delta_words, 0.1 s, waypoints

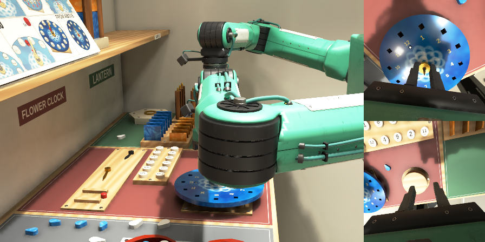R 85 298 1171, 0 100 0, 16 0 99, 40. L 73 383 910, 0 100 0, 80 0 60, 23. Base. Camera 435, -1 26 96, 100 3 0

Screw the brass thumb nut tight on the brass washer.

R left 6 down 4 near 5 cw 1 tipleft 1 close 10 L left 1 down 1 away 1 open 13 B500500500
